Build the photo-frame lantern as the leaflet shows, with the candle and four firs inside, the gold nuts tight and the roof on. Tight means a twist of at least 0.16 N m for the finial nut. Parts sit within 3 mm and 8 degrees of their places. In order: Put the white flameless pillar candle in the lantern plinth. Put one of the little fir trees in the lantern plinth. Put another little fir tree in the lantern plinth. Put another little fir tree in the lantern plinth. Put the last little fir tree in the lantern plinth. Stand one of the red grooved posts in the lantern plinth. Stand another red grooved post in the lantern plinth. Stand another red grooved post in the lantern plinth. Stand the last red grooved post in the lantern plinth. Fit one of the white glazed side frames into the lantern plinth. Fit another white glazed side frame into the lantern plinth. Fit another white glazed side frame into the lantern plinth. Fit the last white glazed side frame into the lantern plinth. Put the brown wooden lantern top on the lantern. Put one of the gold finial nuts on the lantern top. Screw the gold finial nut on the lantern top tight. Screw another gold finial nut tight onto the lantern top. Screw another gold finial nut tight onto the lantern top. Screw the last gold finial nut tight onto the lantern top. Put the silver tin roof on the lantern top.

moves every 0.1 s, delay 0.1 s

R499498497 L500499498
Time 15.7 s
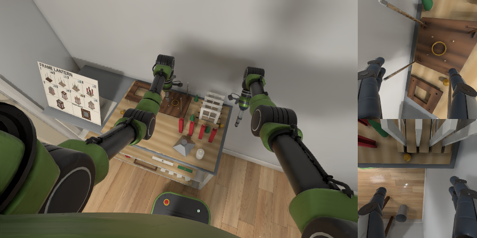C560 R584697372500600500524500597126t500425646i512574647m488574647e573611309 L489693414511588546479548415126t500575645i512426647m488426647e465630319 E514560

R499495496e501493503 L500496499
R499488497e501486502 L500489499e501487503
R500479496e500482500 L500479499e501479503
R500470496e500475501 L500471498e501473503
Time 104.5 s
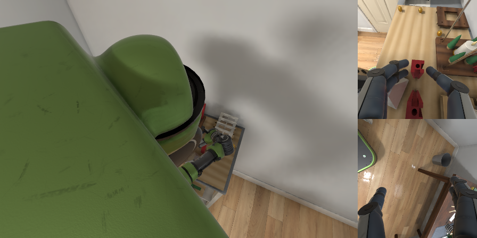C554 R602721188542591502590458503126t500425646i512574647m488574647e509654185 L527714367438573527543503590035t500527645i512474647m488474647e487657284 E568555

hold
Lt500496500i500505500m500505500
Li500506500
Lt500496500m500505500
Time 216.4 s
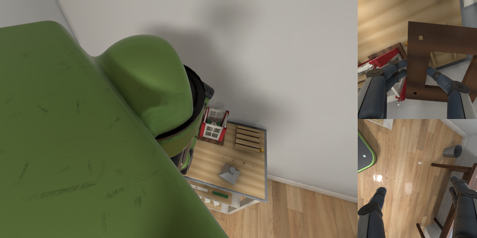C554 R602721188542591502590458503126t500425646i512574647m488574647e509654184 L521696402502600499432502573036t500526645i512473647m488473646e501653312 E568555

L550478457500546500500
L554489463500545500500
L554498470500543500500
L550504477500539499500
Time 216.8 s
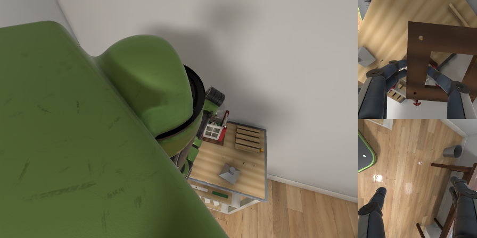C554 R602721188542591502590458503126t500425646i512574647m488574647e509654185 L537689390500600499474501597036t500526645i512473647m488473646e499655302 E568555

L544508483500536499500
L535511488500533499500
L527512492500530499500
L516509495501522499500
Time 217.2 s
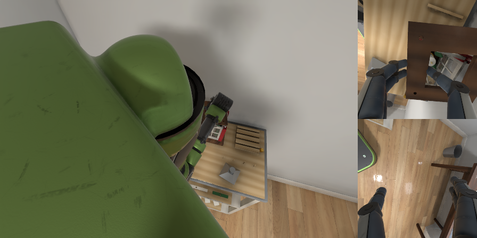C554 R602721188542591502590458503126t500425646i512574647m488574647e509654185 L550692384500600498513502599036t500526645i512473647m488473646e500656299 E568555

hold
hold
hold
hold
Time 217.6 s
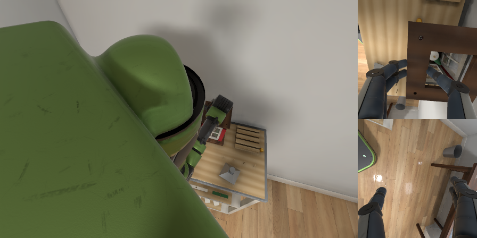C554 R602721188542591502590458503126t500425646i512574647m488574647e509654185 L554694384500600499528501596036t500526645i512473647m488473646e499656298 E568555

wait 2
L499501499500500500500t500477492m500520494
L499503500499500501500t500480493i500519494m500518495
L499505500t500481494i500518494m500517495
L500505500t500482495i500517495m500516496
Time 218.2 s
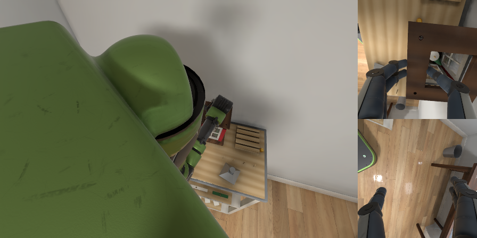C554 R602721188542591502590458503126t500425646i512574647m488574647e509654185 L553695384500600498528502596036t500526645i512473647m488473646e499656299 E568555

L500505499
L500504499t500483495i500516495m500515496
L499506499i500515496m500514496
L499507499t500483495
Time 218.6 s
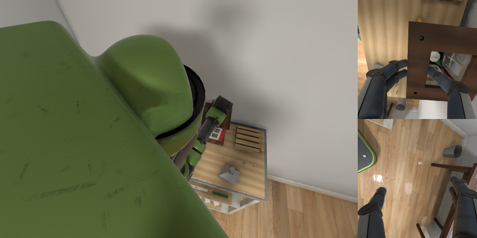C554 R602721188542591502590458503126t500425646i512574647m488574647e509654185 L554697384499600498528503596036t500527645i512474646m488474646e500656299 E568555

L499508499i500514496
L499507499
Lt500484495m500513496
hold
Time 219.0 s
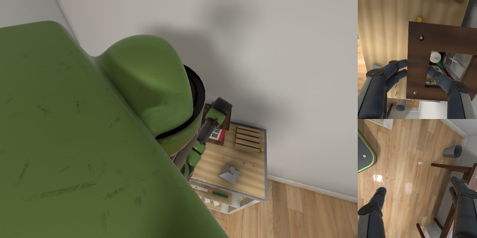C554 R602721188542591502590458503126t500425646i512574647m488574647e509654185 L554699384499600498528503596036t500527645i512474646m488474646e499656299 E568555

hold
hold
L499502499
L499504499
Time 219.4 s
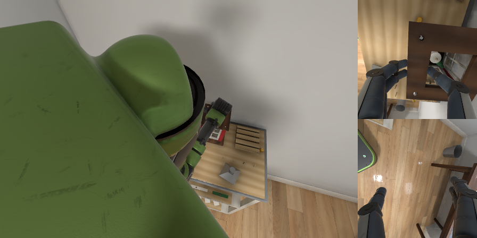C554 R602721188542591502590458503126t500425646i512574647m488574647e509654185 L554700384499600498528502596036t500527645i512474646m488474646e499656298 E568555

hold
L499502499
hold
hold
Lt500491498i500507498m500507498
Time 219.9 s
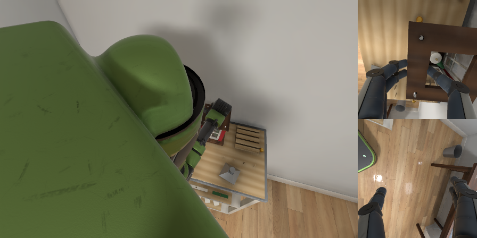C554 R602721188542591502590458503126t500425646i512574647m488574647e509654185 L554701384499600498528502596036t500527645i512474646m488474646e499656298 E568555

Lt500499500i500500501m500500501
Lt500502500i500499500m500499500
Lt500503500i500498500m500497500
Lt500504500i500497500m500497500
Lt500508500i500491500m500492500
Lm500492500
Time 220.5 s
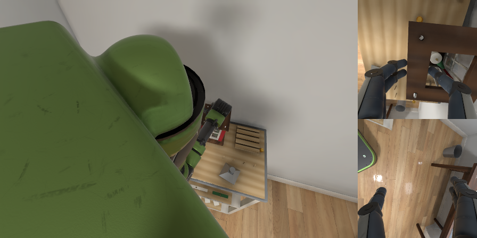C554 R602721188542591502590458503126t500425646i512574647m488574647e509654185 L554701384499600498528502596043t500531645i512471647m488470647e499656298 E568555

hold
hold
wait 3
L499494499
L498484499500499499500
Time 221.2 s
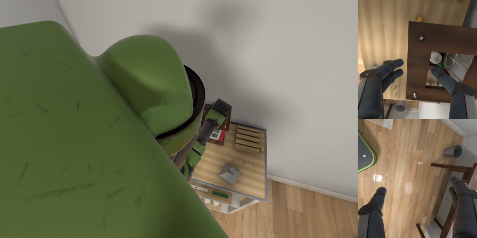C554 R602721188542591502590458503126t500425646i512574647m488574647e509654185 L554701384499600498528502596057t500537645i512463647m488463647e499656298 E568555

L490476501499496498500t500498500i500502500m500502500
L477474504498493496500t500494499i500505499m500505499
L461478507498490494500t500499500i500501500m500501500
L447487509498488493500t500493499i500506499m500506499
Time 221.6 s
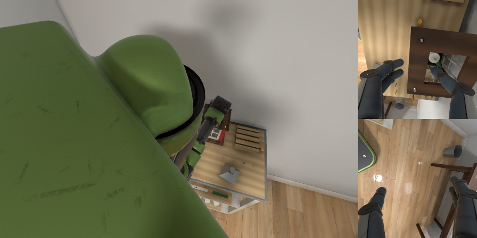C554 R602721188542591502590458503126t500425646i512574647m488574647e509654185 L551696384501600497525502597054t500536645i512465647m488465646e499656298 E568555

L440501509498487492500t500498500i500503500m500503500
L441518509498488492500t500495500i500504500m500504500
L449535509498489493500t500490498i500509499m500508499
L461549509499490494500t500500501i500501500m500500501
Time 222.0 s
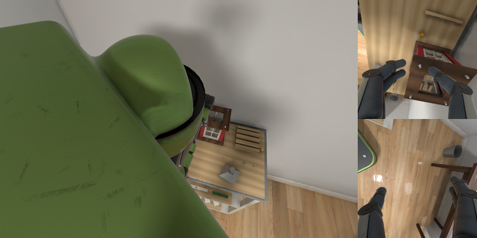C554 R602721188542591502590458503126t500425646i512574647m488574647e509654185 L535694387510599495513503599045t500531645i512469646m488469646e495657294 E568555

L474559508499491496500t500495500i500505500m500504500
L484563507500492497500t500502502i500500501m500500501
L491562505501494497500t500496500i500503500m500503500
L495557503501495497500t500502500i500499500m500501500
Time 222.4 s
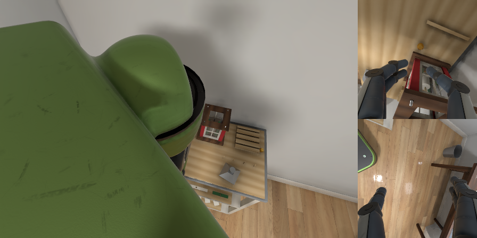C554 R603721188542591502590458503126t500425646i512574647m488574647e509654185 L525711390516599495503505600036t500526645i512474646m488473646e493657292 E568555

L497550501
L498542500501497499500
L499531499501498499500
L499518499
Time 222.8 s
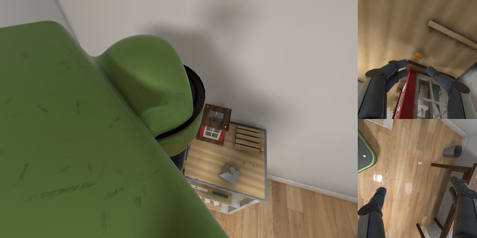C554 R603721188542591502590458503126t500425646i512574647m488574647e509654185 L524728391519598496498504600037t500528645i512473646m488474646e493657293 E568555

hold
hold
hold
hold
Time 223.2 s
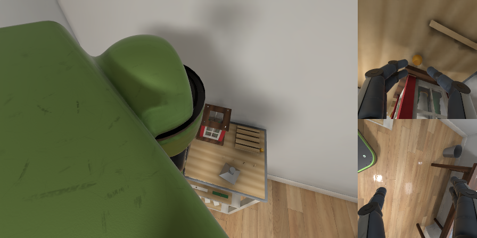C554 R603721188542591502590458503126t500425646i512574647m488574647e509654185 L524733391520598497497504600038t500528645i512473646m488474646e493657294 E568555

L499506499
L499513499
L499517499
L499518499
L499515499
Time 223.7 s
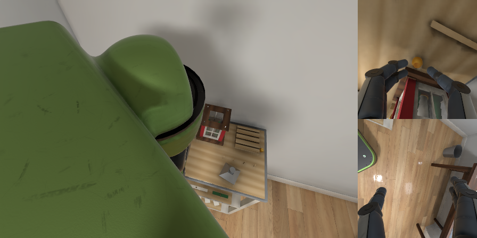C554 R603721188542591502590458503126t500425646i512574647m488574647e509654185 L524736391519598497497504600038t500528645i512473646m488474646e493657295 E568555

L499512499
L499507499
hold
hold
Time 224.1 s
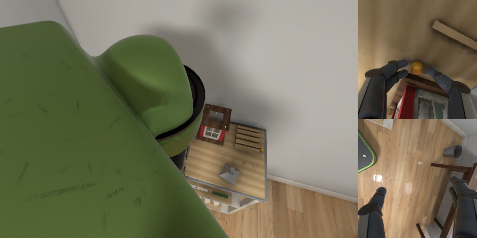C554 R603721188542591502590458503126t500425646i512574647m488574647e509654185 L524740391519598497497504600038t500528645i512473646m488474646e494656296 E568555

Lt500497500i500504500m500504500
Lt500496500
Li500504500m500504500
Lt500496500i500504500m500504500
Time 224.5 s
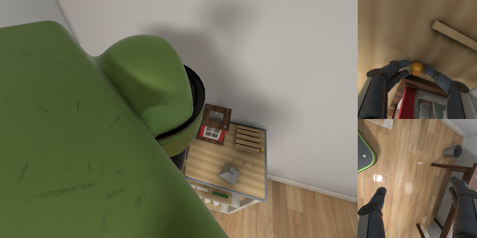C554 R603721188542591502590458503126t500425646i512574647m488574647e509654185 L524741391519598497497504600032t500526645i512476646m488476646e494656296 E568555

Lt500496500i500504500m500504500
Li500504500m500504500
Lt500496500i500504500m500504500
Lt500496500i500504500m500504500
